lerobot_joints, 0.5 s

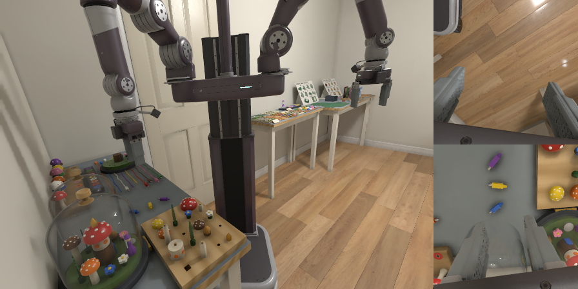R joints 20 49 6 128 4 -2 16, 336 -291 979, 0 -1 -100, 65 76 0, 43. L joints 89 24 30 101 0 24 -89, 68 547 1057, 0 0 -100, 0 100 0, 94. Torso joints 881. Base. Camera 879 25 1199, -94 -10 -32, -8 99 -8
{"right_j1.pos": 20.4, "right_j2.pos": 48.5, "right_j3.pos": 5.5, "right_j4.pos": 128.0, "right_j5.pos": 4.3, "right_j6.pos": -2.3, "right_j7.pos": 16.0, "right_grip.pos": 46, "left_j1.pos": 88.8, "left_j2.pos": 24.2, "left_j3.pos": 30.0, "left_j4.pos": 101.4, "left_j5.pos": -0.1, "left_j6.pos": 24.4, "left_j7.pos": -88.7, "left_grip.pos": 100, "t1.pos": 880.5, "forward.pos": 0.0, "left.pos": 0.0, "turn_left.pos": 0.0}

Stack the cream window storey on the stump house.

{"right_j1.pos": 13.5, "right_j2.pos": 49.3, "right_j3.pos": 3.4, "right_j4.pos": 123.9, "right_j5.pos": -0.7, "right_j6.pos": 3.2, "right_j7.pos": 22.6, "right_grip.pos": 46, "left_j1.pos": 88.8, "left_j2.pos": 24.3, "left_j3.pos": 30.0, "left_j4.pos": 101.3, "left_j5.pos": 0.0, "left_j6.pos": 24.4, "left_j7.pos": -88.8, "left_grip.pos": 100, "t1.pos": 880.6, "forward.pos": 0.0, "left.pos": 0.0, "turn_left.pos": 0.0}
